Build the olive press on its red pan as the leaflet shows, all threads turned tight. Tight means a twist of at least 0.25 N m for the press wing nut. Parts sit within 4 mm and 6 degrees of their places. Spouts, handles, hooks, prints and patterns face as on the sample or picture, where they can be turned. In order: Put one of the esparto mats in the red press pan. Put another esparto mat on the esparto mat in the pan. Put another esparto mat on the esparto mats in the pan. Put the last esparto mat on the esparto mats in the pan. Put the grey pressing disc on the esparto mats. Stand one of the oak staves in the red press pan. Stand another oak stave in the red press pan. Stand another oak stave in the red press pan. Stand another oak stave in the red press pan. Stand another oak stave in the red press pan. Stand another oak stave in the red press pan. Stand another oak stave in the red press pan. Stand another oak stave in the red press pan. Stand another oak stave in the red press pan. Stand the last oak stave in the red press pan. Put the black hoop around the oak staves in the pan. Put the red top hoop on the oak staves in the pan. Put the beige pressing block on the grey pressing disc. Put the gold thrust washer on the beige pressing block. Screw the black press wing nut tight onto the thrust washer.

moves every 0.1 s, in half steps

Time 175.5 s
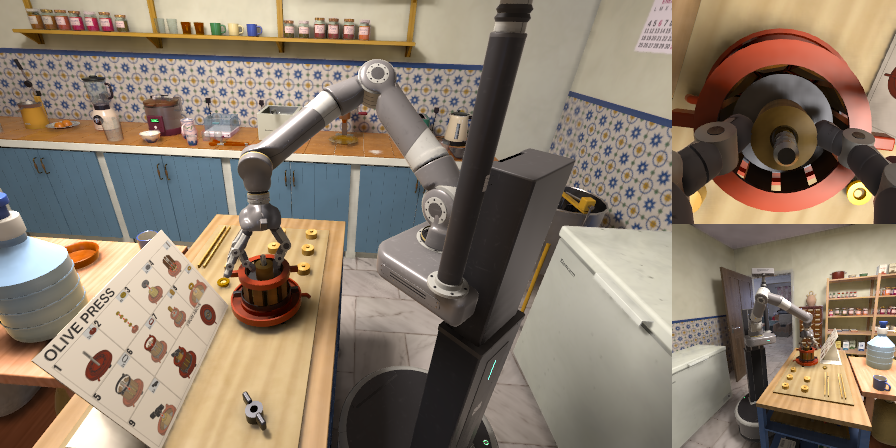C529 R454645450505597474403498475043t500465676i530598675m500531677r470595677e529531504

hold
R500498500t500507498m500490498
R500496500t500503499m500496499
Rt500499500m500501500
R500496500t500498500m500502500
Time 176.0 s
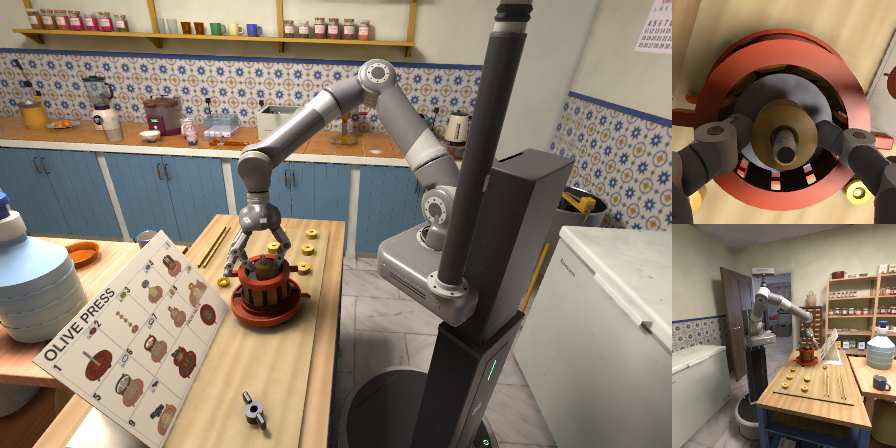C529 R454644450505597474403498475045t500464676i530598675m500533678r470595677e529531504

R500482500t500496500m500503500
R499466504t500495500m500504500
R485458526504502501500t500495500i500513492m500505500r500515492
R469462552509506502500t500500501i500519488m500501500r500517491
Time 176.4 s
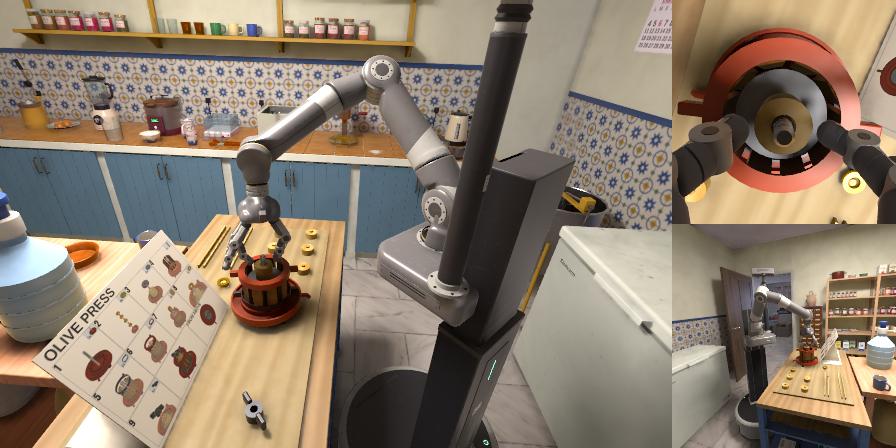C529 R453639451504597475403498475051t500461676i530598675m500536678r470595676e532528503

R453488570513508502500t500502500i500520487m500499500r500517490e491506498
R441516576515510504500t500502500i500515489r500516489e472522501
R427532568515510504500i500509493r500513490
R416536553516510502500r500510492
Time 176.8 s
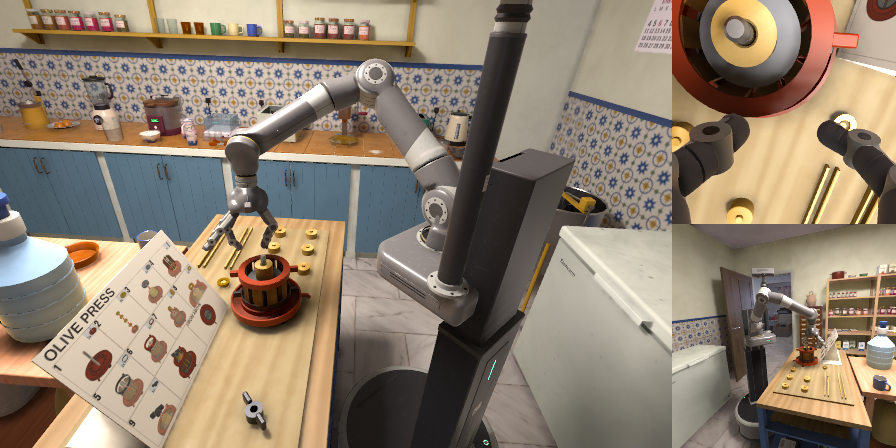C529 R439639469501599485402498482051t500461676i530622660m500536678r470620662e526532502

R407538531518510503500i500503497r500505496
R405542514516510505500r500504496
R416560505515508504500
R434580501510506503500
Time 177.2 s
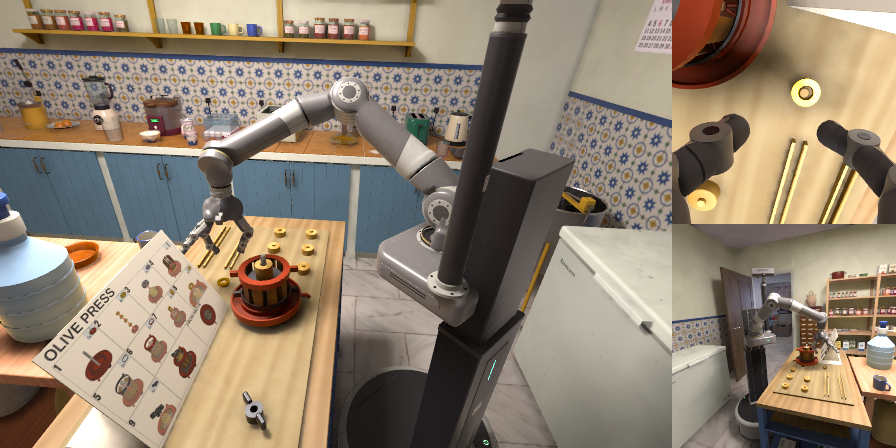C529 R420650474499600496401499490051t500461676i530624657m500536678r470624657e510543495

R458592499508504503500e451564489
R478590499
R491570498
R497544498
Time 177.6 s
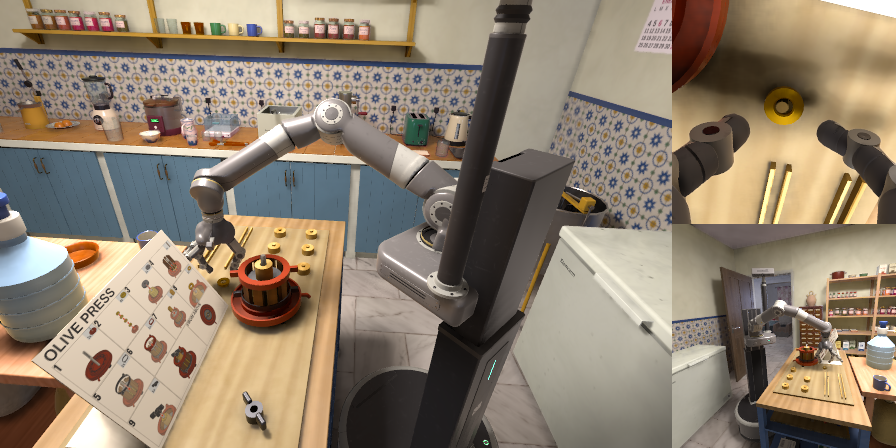C529 R413668474499600499400499491051t500461676i530624657m500536678r470625657e501556494

R501522498
hold
hold
hold
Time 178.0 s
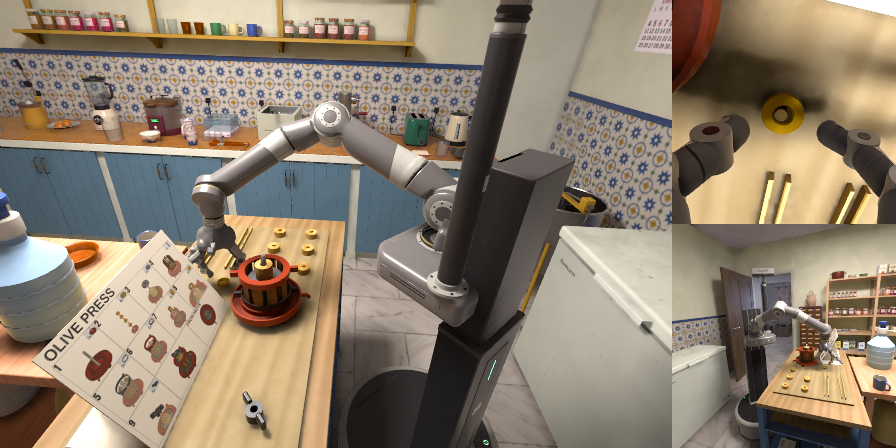C529 R413671474498600500400498491051t500461676i530624657m500536678r470625656e500557494

R500510500
R500520500
R500528500
R500530500t500504500m500496500
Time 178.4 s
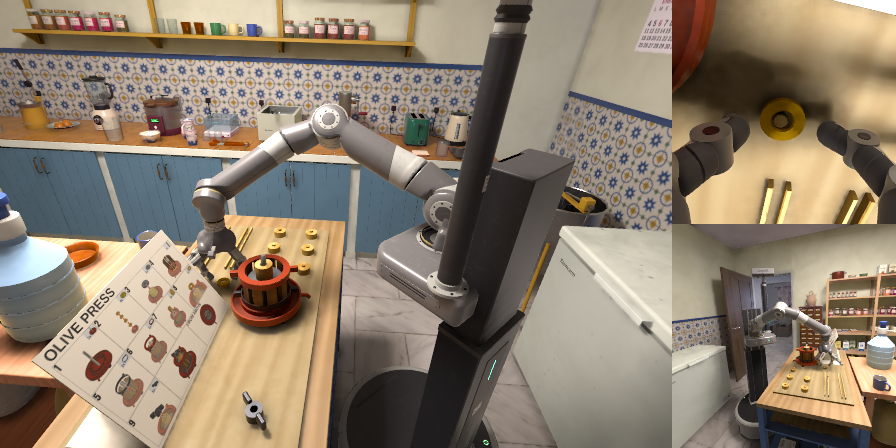C529 R413675474498600499400498491051t500461676i530625657m500536678r470625656e499559494

R502528501t500505500
R502522501m500495500
R500512500t500505500m500496500
Rt500505500m500496500
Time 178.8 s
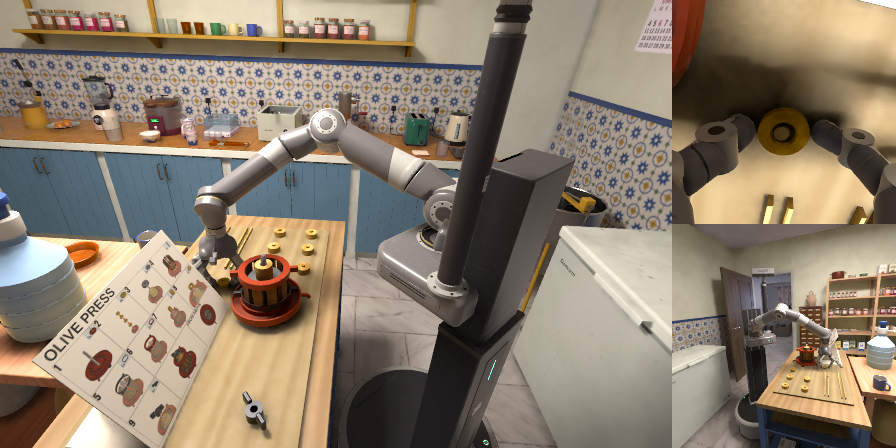C529 R413679474498600499400498491042t500466676i530625657m500531678r470625656e498562494

Rm500496500
Rt500505500m500496500
Rt500501500m500501500
Rt500503499i500499501m500495499r500498502
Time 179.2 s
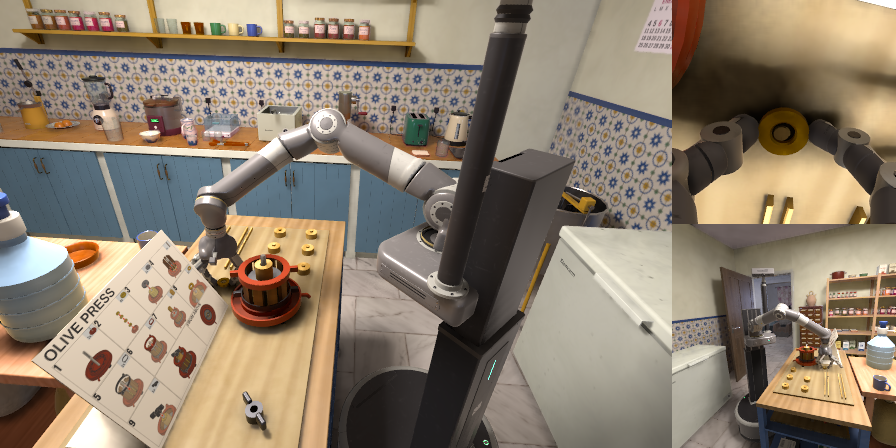C529 R413679474498600500400498491036t500469676i530625657m500529678r470625656e498562494

R500498500t500506498i500493506m500489497r500494505
R500484500t500509497m500484495r500493506
R500462500i500492506m500486496r500492506
R506432499t500510498i500492506m500486496r500492506e519460501
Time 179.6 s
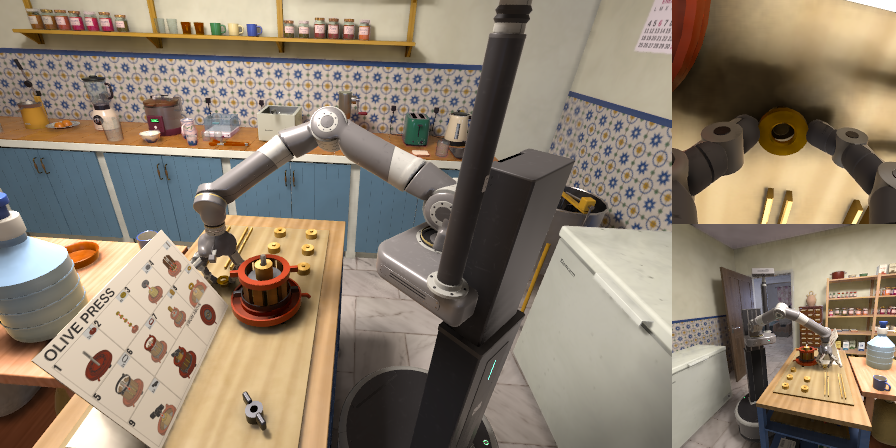C529 R413677474498600499400498491033t500470675i530619662m500527677r470619661e499559494

R510408500i500492506r500492506e528448503
R522398501i500492505r500492505e538436503
R538400499i500492505r500492505e548428503
R561414498i500492505r500492505e560424507
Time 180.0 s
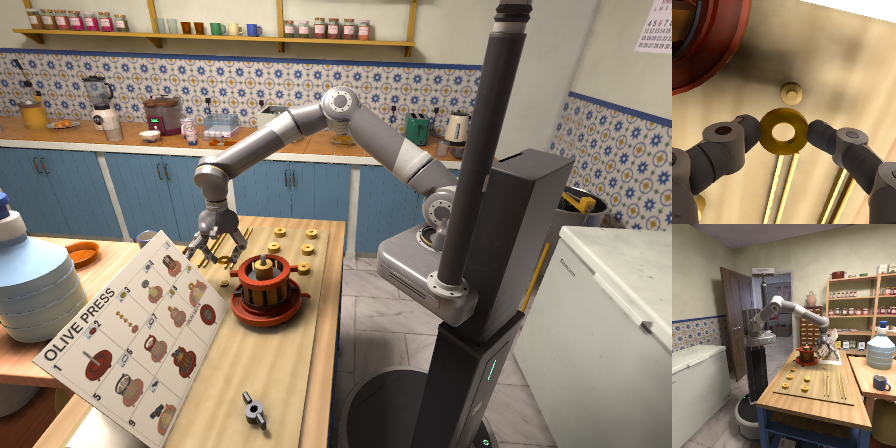C529 R418654473497600500400497491033t500471676i530608669m500527678r470608669e508545494

R579430494i500492505r500492505e568424508
R589440484i500492505r500492505e572426504
R591448471i500494503r500491504
R583452452
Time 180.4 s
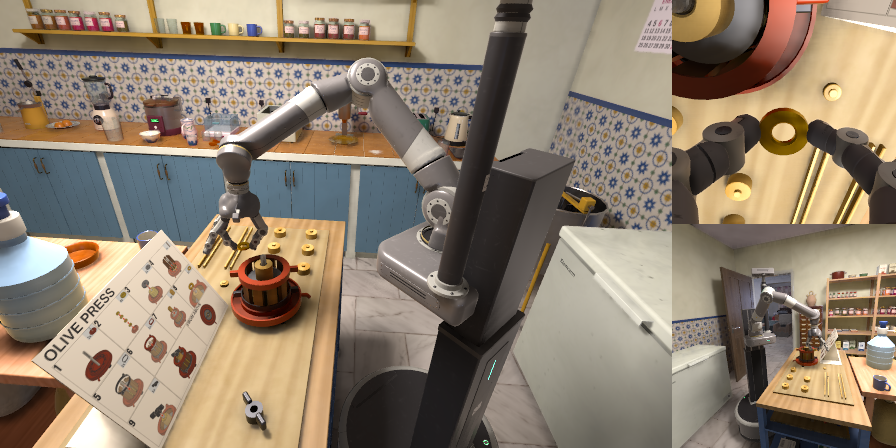C529 R437640470497600500400497491033t500471676i530599675m500527678r470599674e524528495

R573452435
R559458424t500509497i500497501r500498501
R549468424e527470470
R534488443
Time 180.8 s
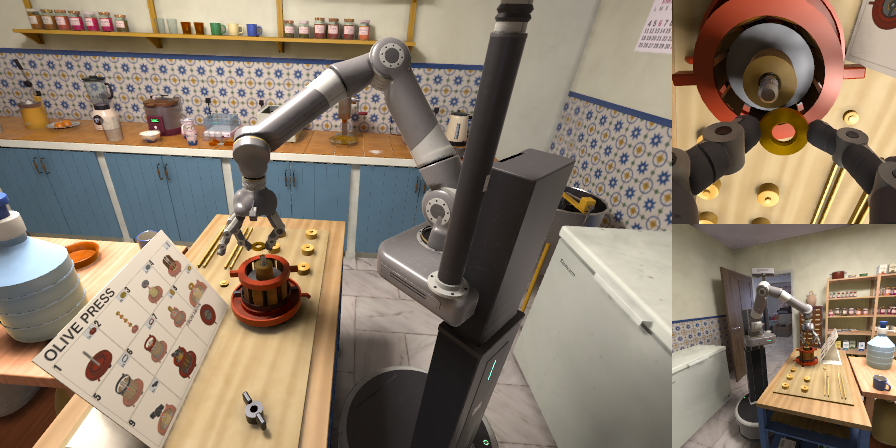C529 R451631454497600500400497491033t500471676i530596676m500527678r470595676e534517487

R521504468
R508506486
hold
R500500500
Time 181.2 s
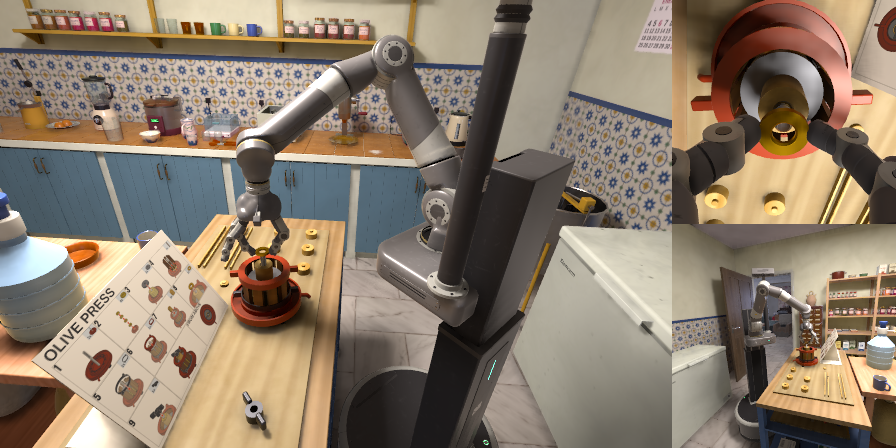C529 R453632450498600500400498491033t500471676i530595676m500527678r470594676e534516486

hold
R500502500
R500506500502502501500
R502512501
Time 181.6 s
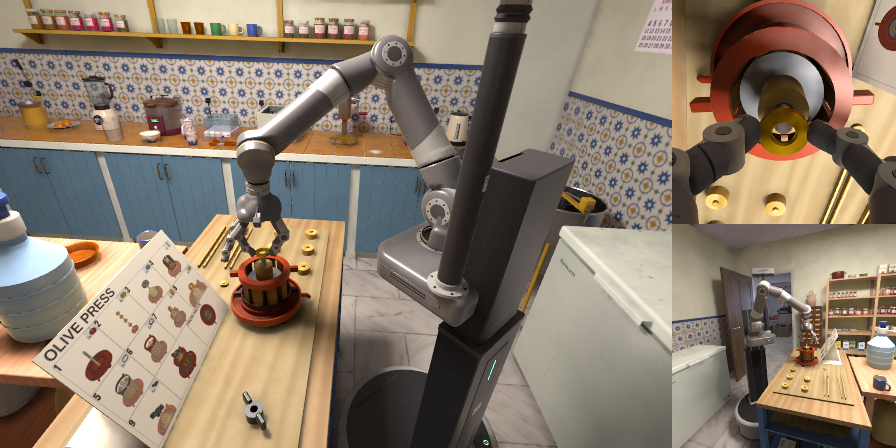C529 R453633450498600500400498492033t500471676i530595676m500527678r470594676e534516486

R502516501502500501500
R502520501
R501520498
R501520498
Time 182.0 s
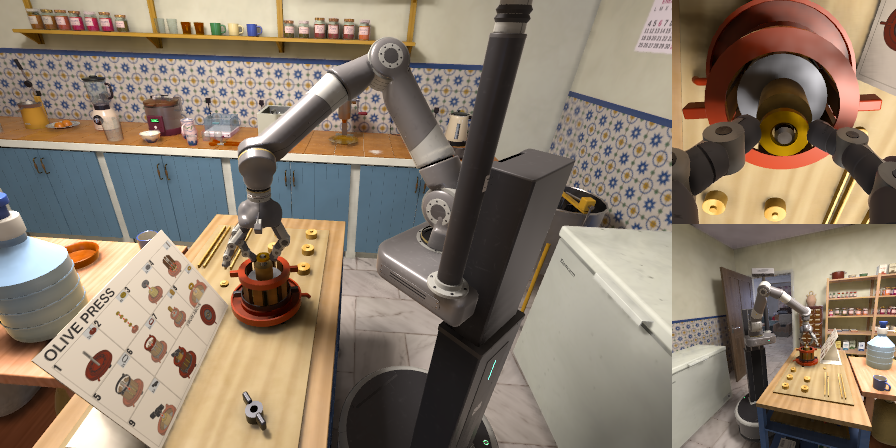C529 R454637450497600501400497492033t500471675i530595676m500527678r470594676e532517486

R501518498
R500516500
hold
hold
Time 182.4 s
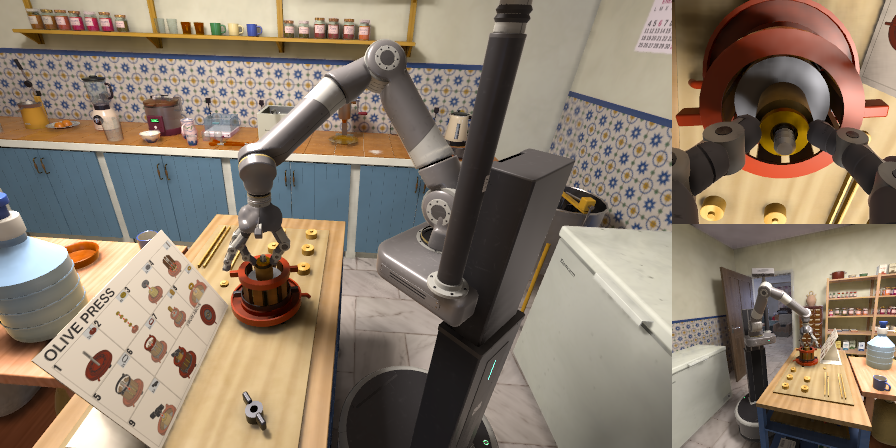C529 R453640450497600501400497492033t500471675i530595676m500527678r470594676e530519486

hold
Rt500504499m500492498
Rt500499500m500499500
R500498500t500498500m500501500
R501494498t500497500m500503500
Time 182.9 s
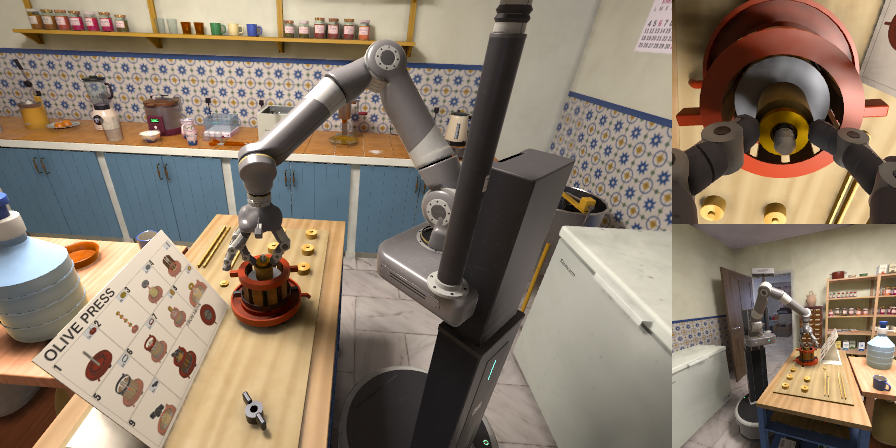C529 R454640450497600501400497492035t500469676i530595676m500528678r470594676e531519486

R501482498t500497500m500504500
R502474491500498500500t500495500i500508496m500505500r500509496
R504484461500492500500i500517491m500504500r500517491
R506504428500486500500t500496500i500517490m500503500r500517491
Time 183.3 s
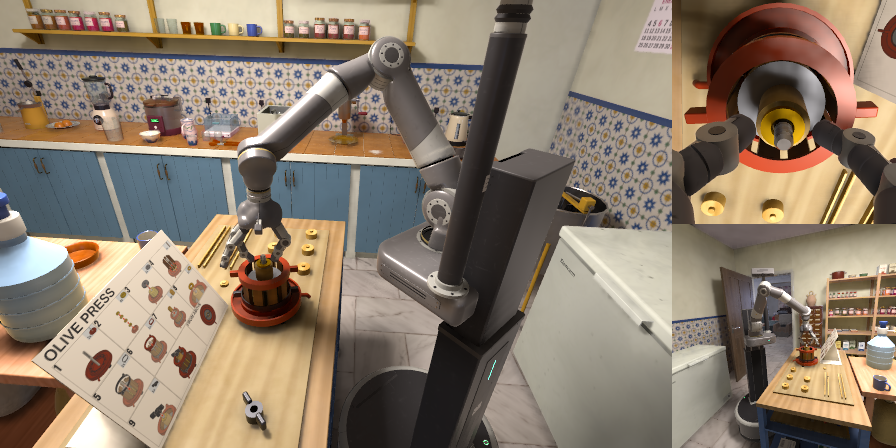C529 R454636446497600500401497489044t500465676i530602673m500533678r470602673e532517484

R508522409500482500500i500516489r500516490
R509530404500482500500i500514489r500515489e456518475
R509534404500482500500i500511491r500511491e450524473
R510536403500482500500r500507493e449524468
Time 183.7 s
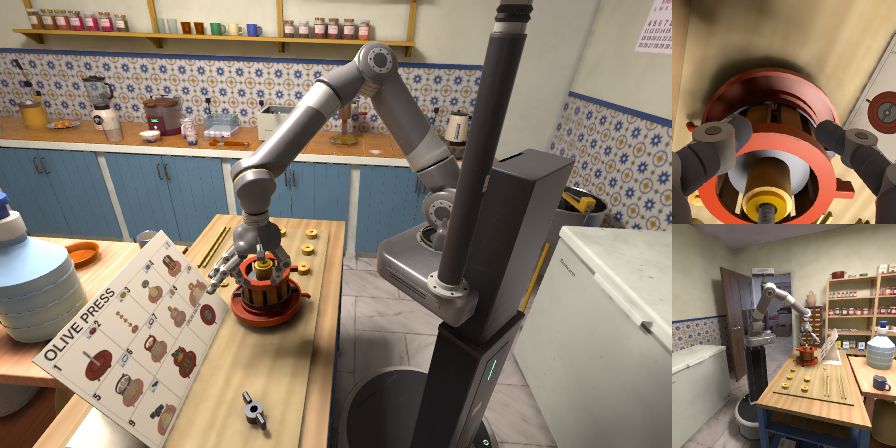C529 R456641428497600501403498477048t500463676i530619661m500534678r470619662e522521478

R510536403499482502500i500504497r500504496
R509536404497482500500
R510536406497482500500
R510536406499482502500
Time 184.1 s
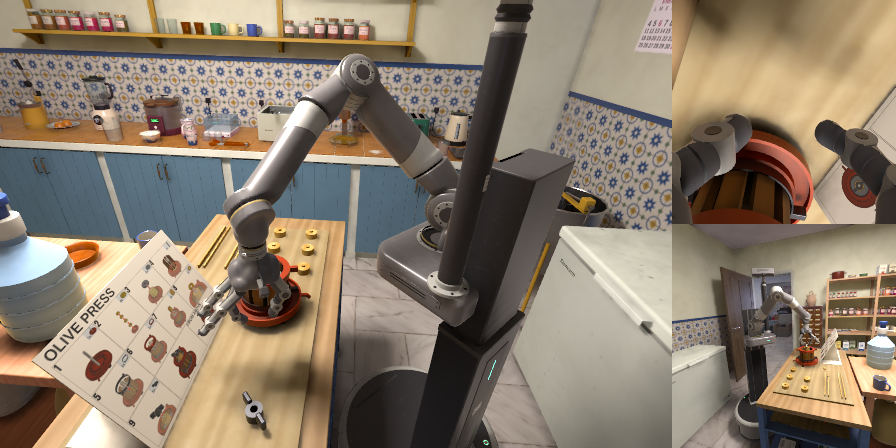C529 R458651404498600500407498462048t500463676i530625657m500534678r470624657e511527468

R509536404499482502500
R509536404500482500500
R509536404499482502500e459542445
R509536407497482500500
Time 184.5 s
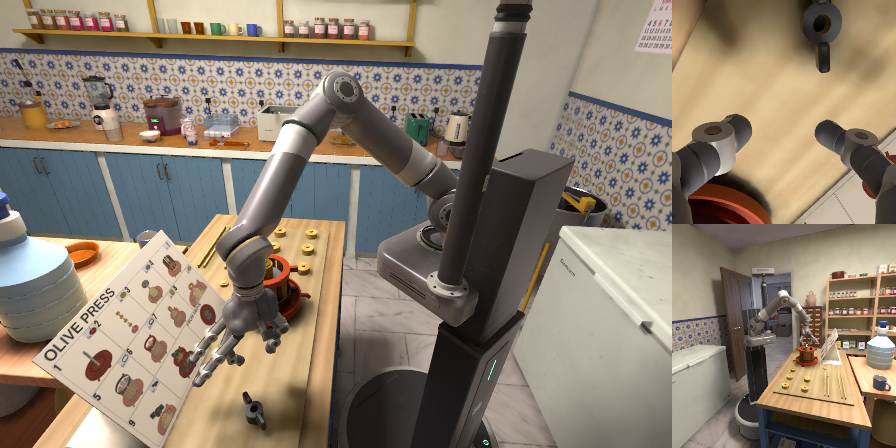C529 R460659382498600499414498450048t500463676i530625657m500534678r470625657e501536455

R509536414497484500500
R507536423499486502500
R506530445499488502500
R503522470
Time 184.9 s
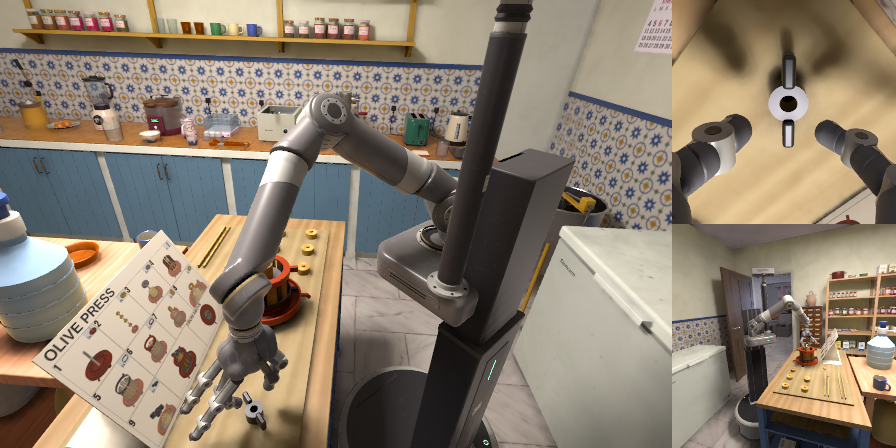C529 R461666366498600499419498441048t500463676i530625657m500534678r470625657e495544442

R501510488
hold
hold
hold
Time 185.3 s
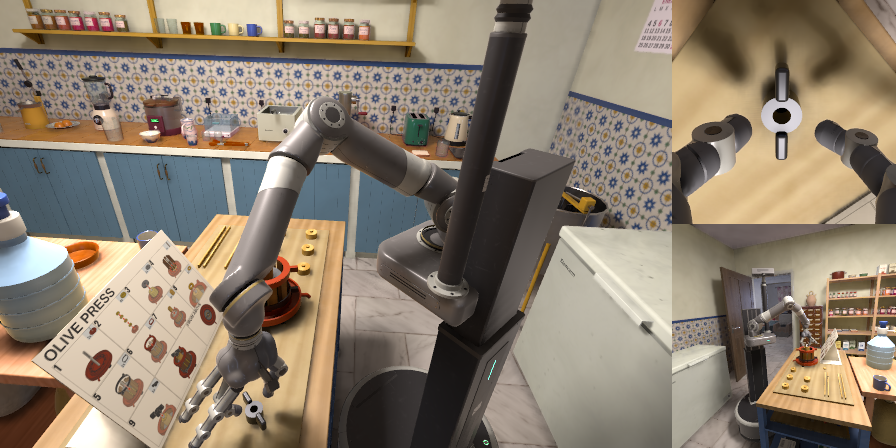C529 R461668364498600498420497440048t500463676i530625657m500534678r470625657e495545441

R500500500
R500502500500498500500
R500512500
R502522501500498500500
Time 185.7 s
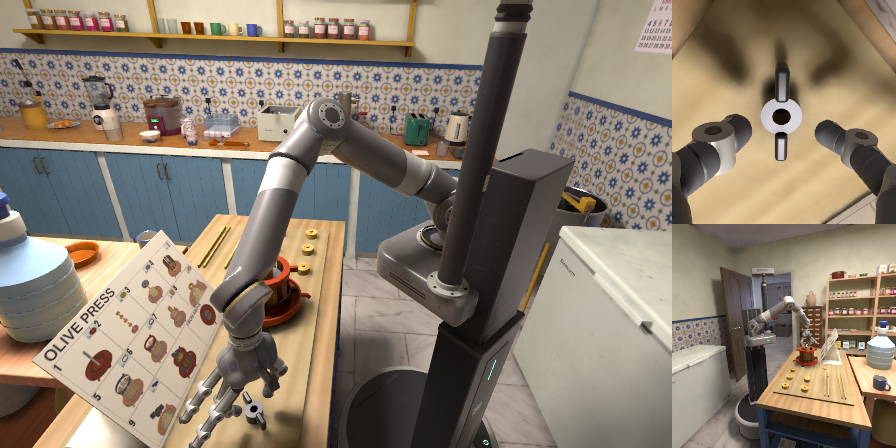C529 R461670364498600498421497439048t500463676i530625657m500534678r470625657e494546441

R500530500500496500500
R500534500500496500500t500504500m500495500
R500532500t500505500
R502526501500498500500m500495500
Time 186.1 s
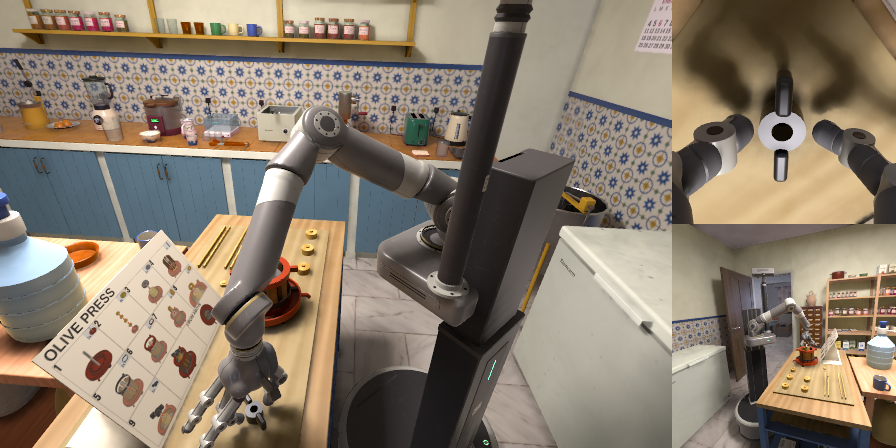C529 R461677364498600498422497437042t500465676i530625657m500531678r470625657e492550439

R502514501t500505500m500495500
Rt500505500m500495500
Rm500495500
Rt500501500m500499500
Rt500507498i500497503m500488496r500497503
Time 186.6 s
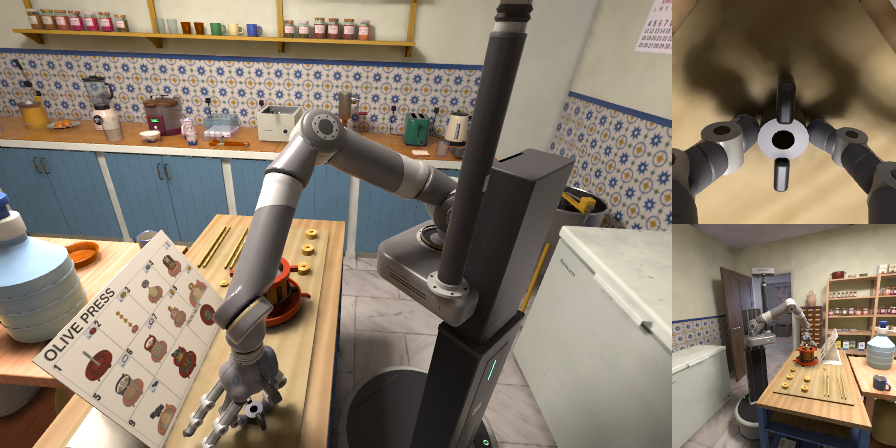C529 R461678364498600498422497437035t500469676i530625657m500527679r470625657e492551439

Rt500514495i500493506m500478491r500494505
R500496500t500519493i500493506m500470488r500493506
R502482501i500492506m500472489r500492506
R500464507t500519494i500492506m500472489r500492506
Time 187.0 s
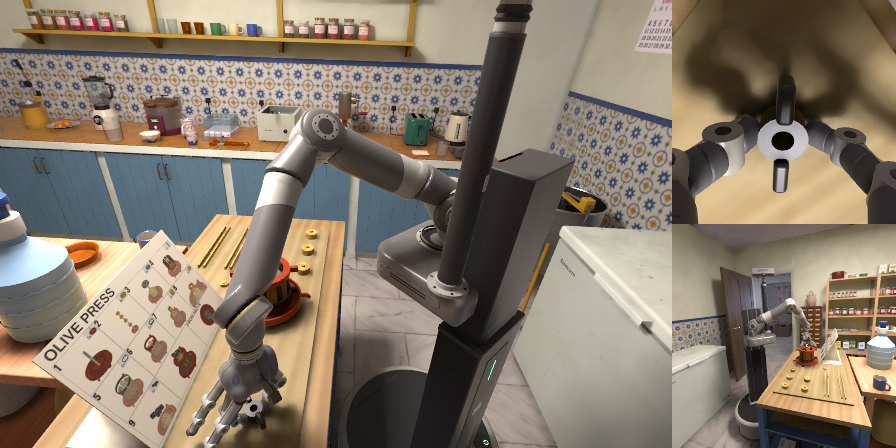C529 R461678364498600498422497437031t500471675i530618662m500525677r470619662e492550439

R498448533500496500500i500492506r500492506e515466541
R495436561500494500500i500492505r500492505e522456564
R493436584500494500500i500492505r500492505
R492440591500494500500i500492505r500492505
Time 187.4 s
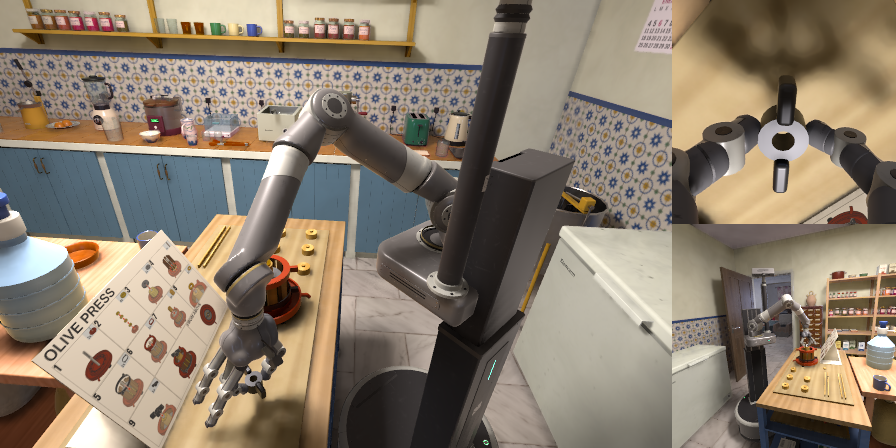C529 R460665376497600498425497434031t500471675i530607670m500525677r470608669e497541451

R493446594501494498500i500492505r500492505
R491448596501494498500i500493504r500492505
R491446596501494498500i500496502r500492504
R492446598501494498500e546468569
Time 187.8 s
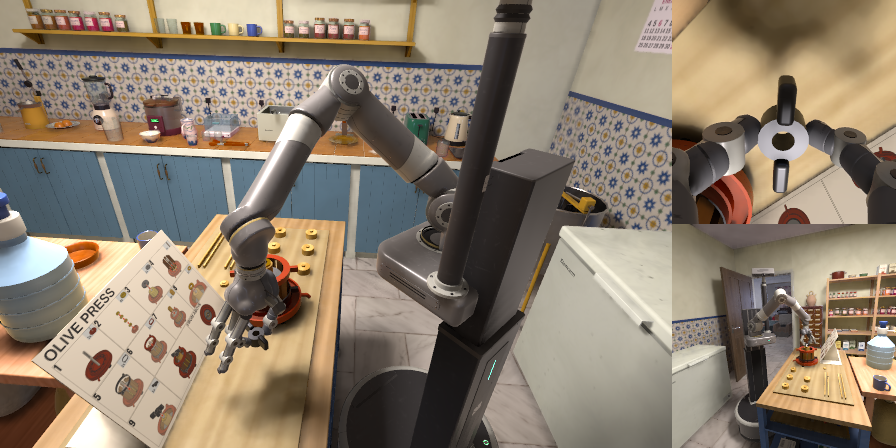C529 R458653397498600498428497431031t500471675i530599675m500525677r470599675e507530467

R492448598501494498500i500498501
R491448596501494498500
R490448594500494500500
R493448594501494498500
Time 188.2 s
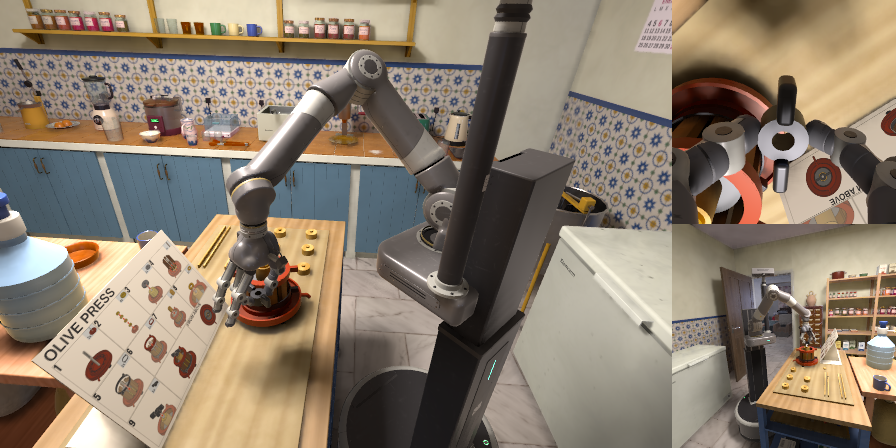C529 R456641418498600497432497427031t500471675i530598675m500525677r470596676e519524481

R492448598501494498500
R491450596501494498500
R492454591501494498500e545488536
R491462586501494498500e539494531
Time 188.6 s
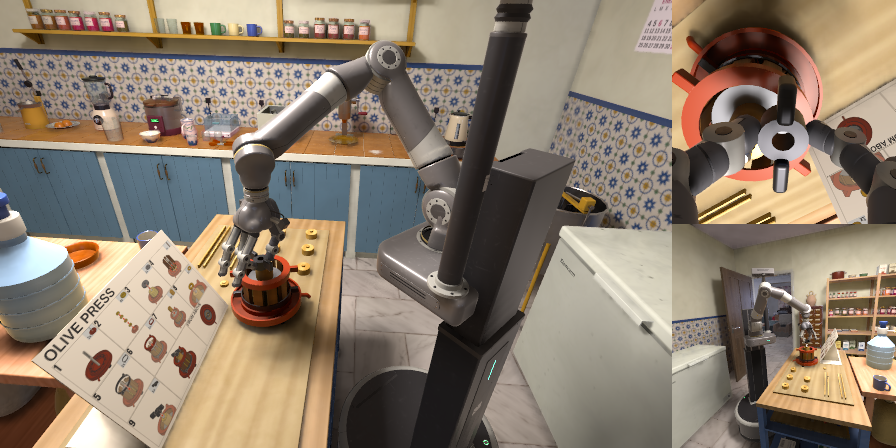C529 R455630440498600497435497424031t500471675i530598676m500525677r470596676e531519489

R494480565e525498521
R497496538502498501500
R498502513
R500502503
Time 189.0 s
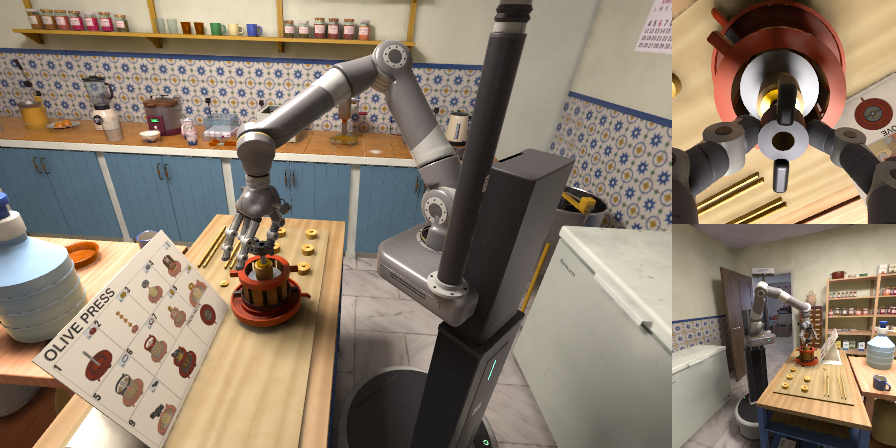C529 R454628450498600498437497422031t500471675i530598676m500525677r470596676e535519493

hold
R500498500
R500498500
R502504501
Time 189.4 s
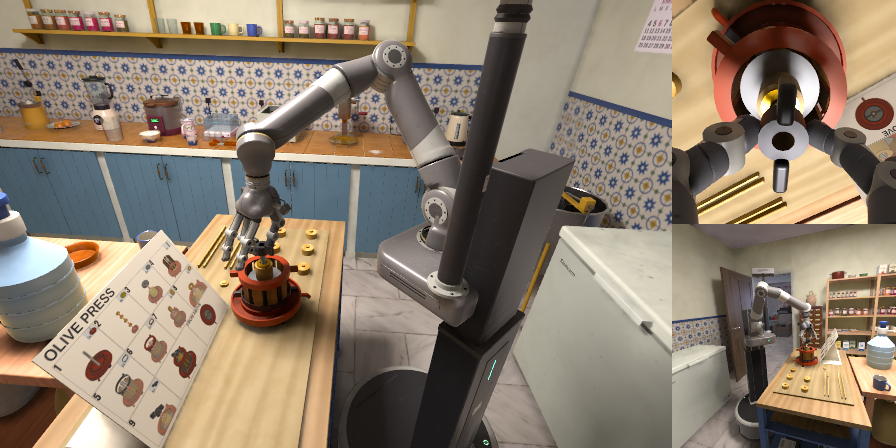C529 R454629450498600498437497422031t500471675i530598676m500525677r470596676e535519493

R502512501501498498500
R502514501
R500514500
R500514500
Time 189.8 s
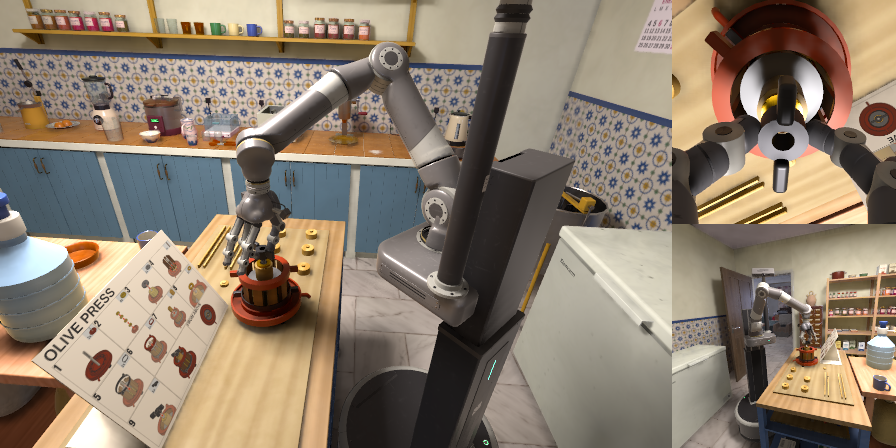C529 R454632450499600499438498422031t500471675i530598676m500525677r470596676e533520493

R500510500
R500504500499508502500
R501500498499518502500
R501500498500536500500
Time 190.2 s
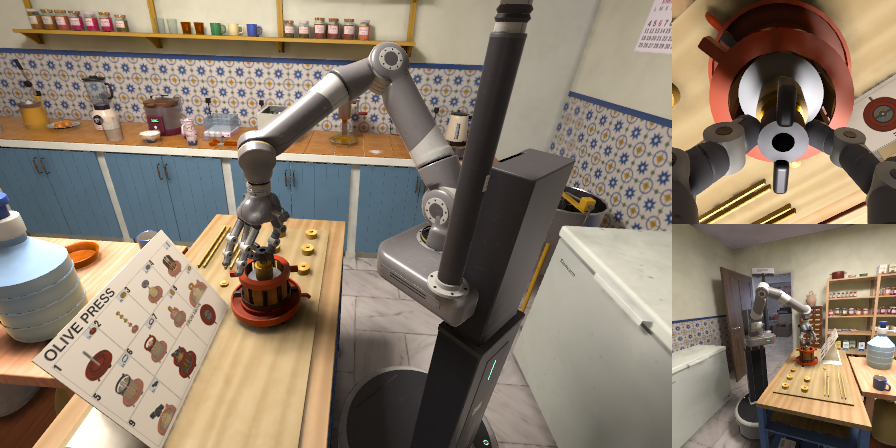C529 R454633450498600498430497429030t500471675i530598676m500525677r470596676e533520493

R500500500500554500500
R500500500500570500500e500488480
R500500500500584500500
R500500500500594500500
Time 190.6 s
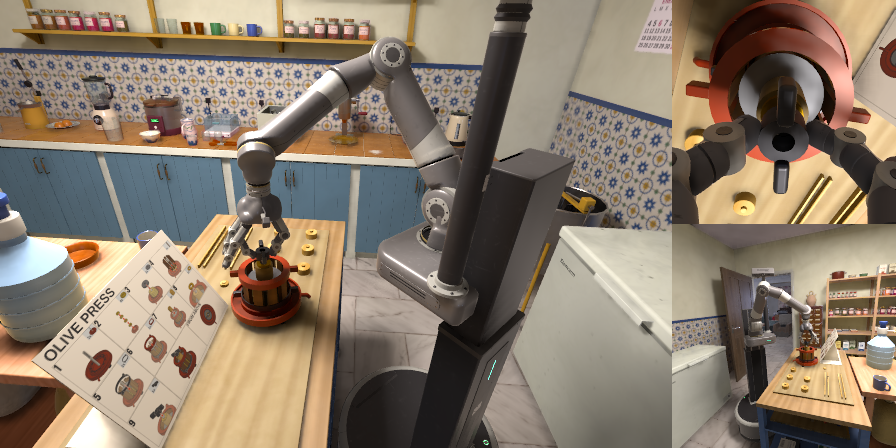C529 R453634450498600499402498479030t500472675i530598676m500525677r470596676e533517488

R500500500500596500500
R500500500500594500500e499490472
R500500500500588500500
R502500501500574500500
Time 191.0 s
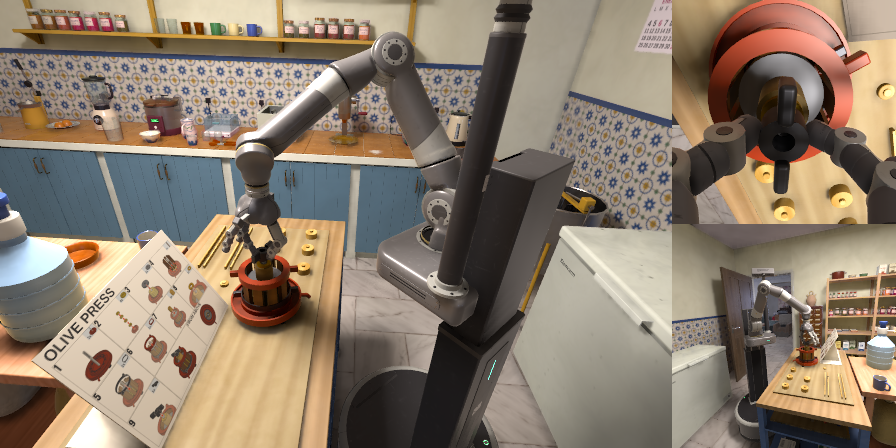C529 R453634450498600501411497546030t500472675i530598676m500525678r470596676e534514481

R502500501500554500500
R503500500500528500500
hold
hold
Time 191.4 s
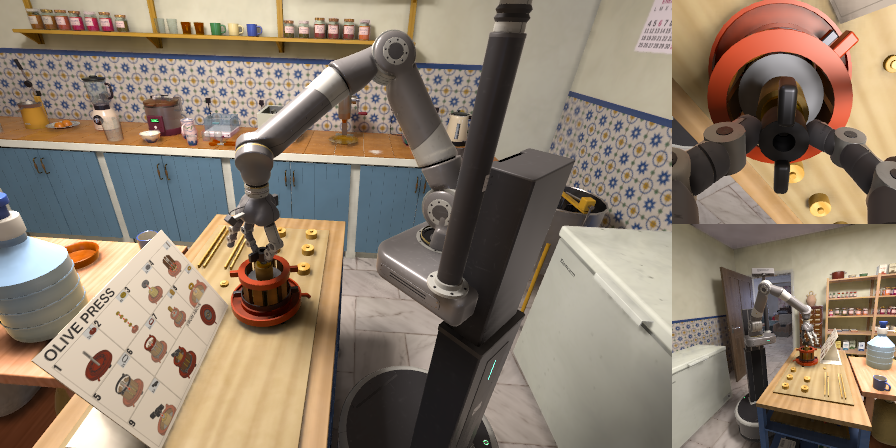C529 R453634450498600502422497562030t500472675i530598676m500525678r470596676e534513478

R503494502500500497500t500514495m500478492r500499500
R503488502498500496500t500505499m500492498
R497488498t500499500m500501500r500501500
R483490493497498498500r500501500
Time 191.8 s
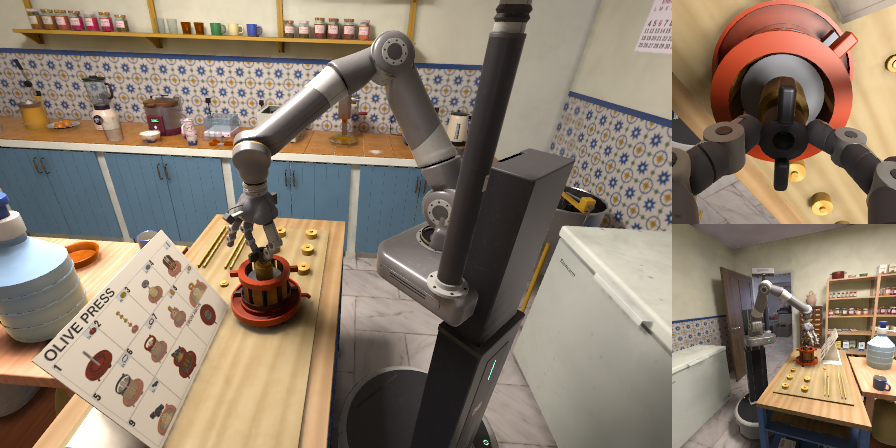C529 R452632449499600501422499562032t500471676i530598676m500526678r470596676e533514478

R456496489t500498500m500501500
R432502494500498500500t500500499m500500499
R418502514500486500500t500497499i500502499m500506500r500502499
R418502534500472500500t500488499i500514492m500514500r500515492e446550522
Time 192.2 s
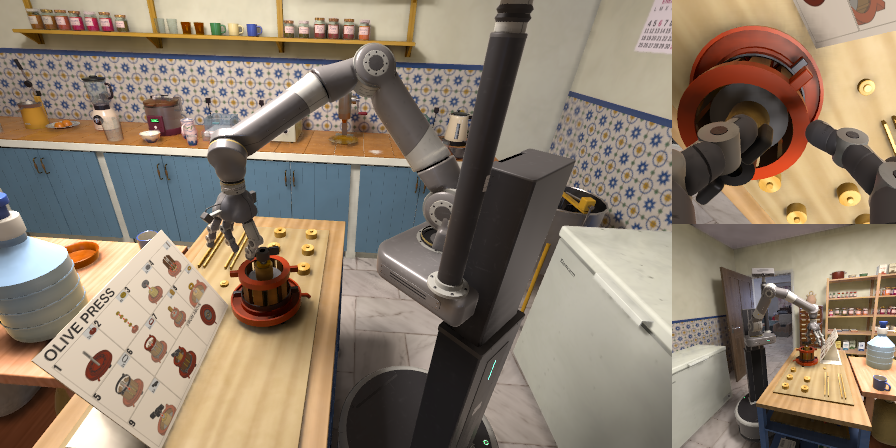C529 R437632450501600500417501556038t500467675i530599675m500529678r470597675e523520480

R442502552500464500500t500476500i500520487m500522501r500518489e467540531
R476502559500458503500t500470499i500519487m500522500r500518489
R515500551500456503500t500473498i500513491r500514490
R545500533500456500500t500480498i500509493r500511491
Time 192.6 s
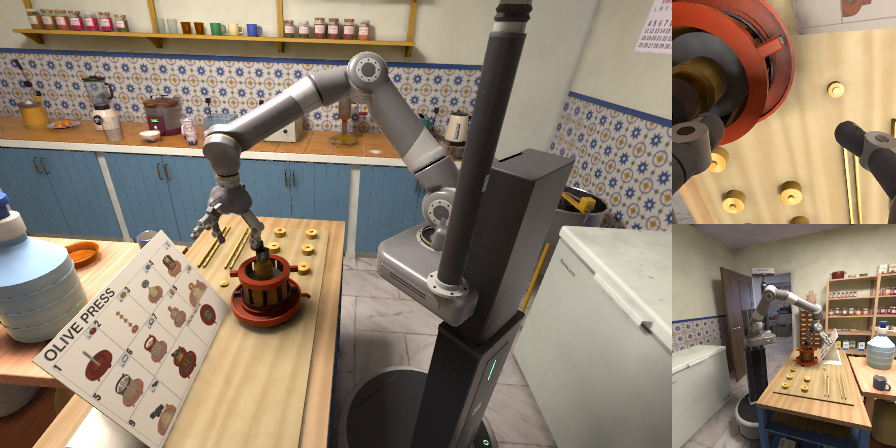C529 R434633461500600500404500527089t500439675i530621661m500551678r470619662e521526486

R566500504500456500500t500487498i500505495
R575500473500458500500t500494499r500505496
R564500438500458500500t500498500i500502498r500503497e530476493
R541500414500458500500t500502501i500503497e506490485
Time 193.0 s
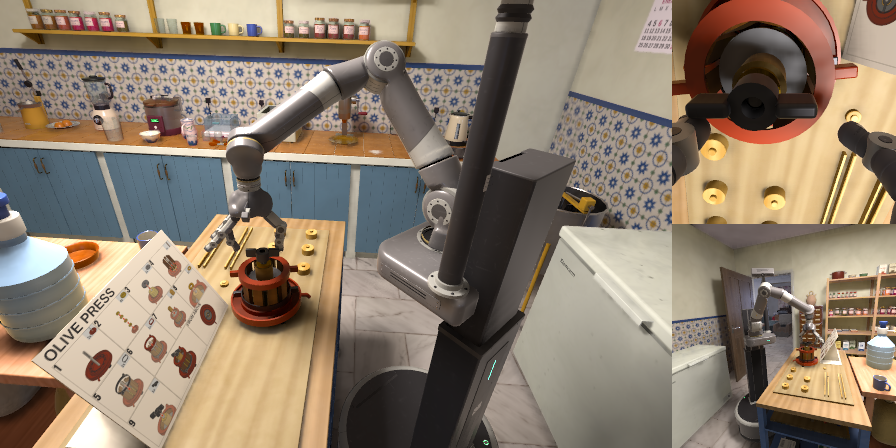C529 R448633453499600500400499493098t500432674i530620661m500553678r470620661e530519487

R509502407501458498500t500505501i500503497r500505496e475506479
R479502410501458498500t500507501i500505496r500505496
R452502430498458499500t500508501
R437502458498458499500t500508501i500505496r500504497
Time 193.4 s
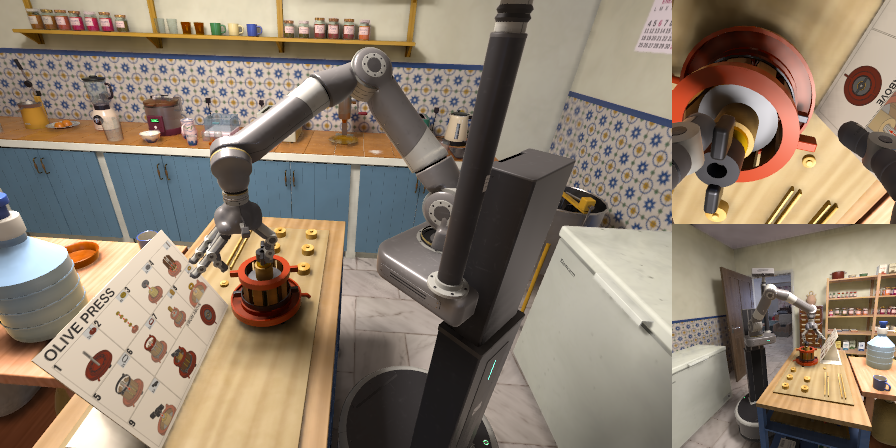C529 R442633436501600500408500461093t500437675i530622660m500553678r470623658e521523483

R436502495500458500500t500509501i500504496
R448502524499458502500t500508501i500502498
R477500548499458502500t500507501
R511500563500458500500t500505500
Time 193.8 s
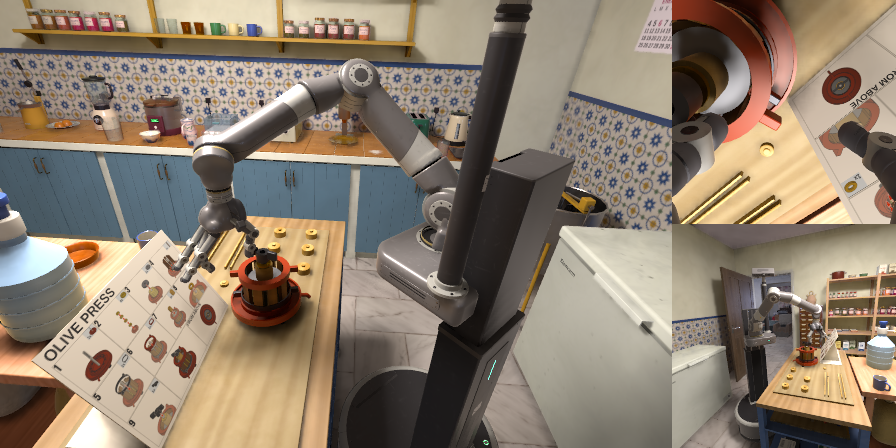C529 R434633442501600500426500433084t500445676i530625657m500553678r470624658e515530484

R547500554500456500500t500503500e545484543
R574500535499456502500t500501500e559474541
R589500504500458500500t500499500e561466525
R592500473500458500500t500497500e551466508
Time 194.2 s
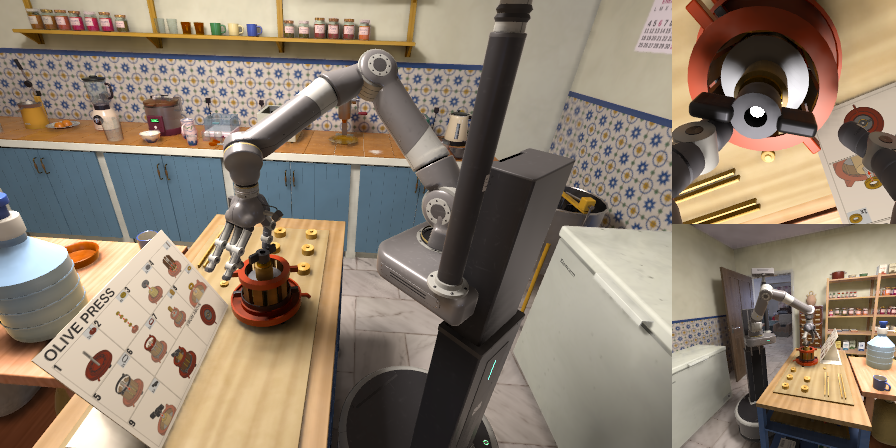C529 R448633448500600500449500414081t500448676i530625657m500553678r470624658e526524492

R576502444501458498500t500496500e529476494
R553502425501458498500e500492483
R517502420501458498500t500498500
R486502428498458499500t500499500
